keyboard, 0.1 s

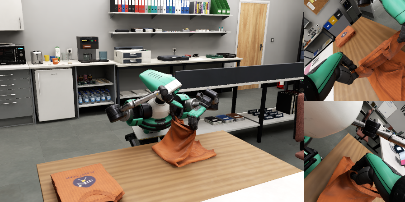R 160 603 1814, 0 100 0, 90 0 43, 0, tips 15 35 124, 22 50 126, 3 51 126, -12 47 122, -28 49 109. L 250 601 1629, 1 100 0, 91 -1 42, 0, tips 15 -36 124, 21 -49 125, 5 -48 126, -13 -47 122, -27 -49 109. Base. Camera 819, 0 26 97, 100 -1 0

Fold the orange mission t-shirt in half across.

R> d11 f9 w6 j1 x1 L> d13 f9 w7 j1
